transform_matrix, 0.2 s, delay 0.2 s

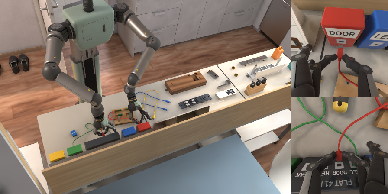R 632 -263 62, 13 3 -99, 13 99 5, 10, tips 0 -16 144, 23 77 145, 0 12 146, -23 77 145. L 686 -12 58, 66 -9 -74, -19 -98 -5, 10, tips 0 15 144, 23 -77 145, 0 -12 146, -23 -77 145. Base. Camera 1458 -662 1558, -48 42 -77, 59 80 7
right matrix: -0.983 0.134 0.130 0.632 0.138 0.990 0.028 -0.263 -0.125 0.046 -0.991 0.062; gripper: 0.010; thumb: 0.000 -0.016 0.144; index: 0.023 0.077 0.145; middle: 0.000 0.012 0.146; ring: -0.023 0.077 0.145
left matrix: 0.725 -0.186 0.663 0.686 -0.168 -0.981 -0.092 -0.012 0.668 -0.045 -0.743 0.058; gripper: 0.010; thumb: 0.000 0.015 0.144; index: 0.023 -0.077 0.145; middle: 0.000 -0.012 0.146; ring: -0.023 -0.077 0.145
base: 0.000 0.000 0.000

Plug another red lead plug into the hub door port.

right matrix: -0.983 0.133 0.129 0.635 0.138 0.990 0.028 -0.263 -0.124 0.045 -0.991 0.062; gripper: 0.000; thumb: 0.000 0.000 0.138; middle: 0.000 -0.012 0.134
left matrix: 0.728 -0.182 0.661 0.687 -0.163 -0.982 -0.091 -0.013 0.666 -0.042 -0.745 0.059; gripper: 0.000; thumb: 0.000 0.001 0.138; middle: 0.000 0.011 0.134
